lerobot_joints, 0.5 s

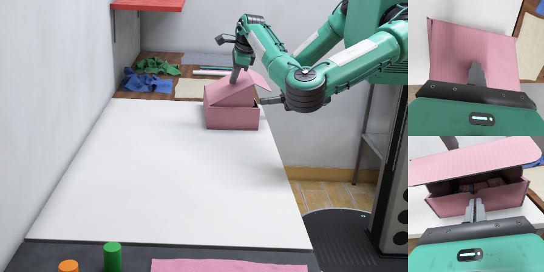R joints 38 20 -96 123 -45 -101 85, 449 2 65, 99 4 -17, 4 -100 0, 4. L joints 66 29 -66 110 66 -89 75, 567 36 149, 21 -27 -94, 1 -96 28, 0. Torso joints 615. Base. Camera 688 1598 570, -2 -93 -38, -100 0 4
{"right_j1.pos": 38.0, "right_j2.pos": 20.3, "right_j3.pos": -95.8, "right_j4.pos": 122.7, "right_j5.pos": -45.4, "right_j6.pos": -100.5, "right_j7.pos": 84.6, "right_grip.pos": 3, "left_j1.pos": 66.2, "left_j2.pos": 28.8, "left_j3.pos": -65.6, "left_j4.pos": 109.7, "left_j5.pos": 66.3, "left_j6.pos": -89.1, "left_j7.pos": 75.0, "left_grip.pos": 0, "t1.pos": 615.2, "forward.pos": 0.0, "left.pos": 0.0, "turn_left.pos": 0.0}

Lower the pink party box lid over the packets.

{"right_j1.pos": 28.7, "right_j2.pos": 19.1, "right_j3.pos": -89.6, "right_j4.pos": 129.8, "right_j5.pos": -52.3, "right_j6.pos": -100.5, "right_j7.pos": 72.8, "right_grip.pos": 6, "left_j1.pos": 66.1, "left_j2.pos": 28.8, "left_j3.pos": -65.7, "left_j4.pos": 109.6, "left_j5.pos": 66.3, "left_j6.pos": -89.0, "left_j7.pos": 74.9, "left_grip.pos": 0, "t1.pos": 615.7, "forward.pos": 0.1, "left.pos": 0.1, "turn_left.pos": 0.0}
